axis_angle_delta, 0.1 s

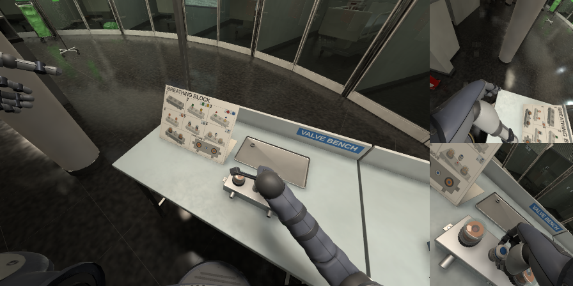R 458 -122 81, 1 1 -100, 96 -28 0, 13, tips 8 27 124, 17 66 125, 7 45 62, -11 43 56, -22 42 51. L 393 410 508, 71 -27 -65, 6 -90 43, 96, tips 15 12 123, 21 -106 124, 4 -106 125, -13 -107 122, -28 -104 102. Base. Camera 129 10 659, 68 8 -73, 12 -99 0

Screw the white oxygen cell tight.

right position: 0.0 -0.2 0.0; rotation: -0.54 0.43 -0.72 1.2; gripper: 1.6; thumb: 0.0 -0.3 0.0; index: 0.0 0.2 0.0; middle: 0.0 0.0 0.0; ring: 0.0 0.0 0.0; little: 0.1 0.0 0.1
left position: 0.0 0.0 0.0
base: 0.0 0.0 0.0
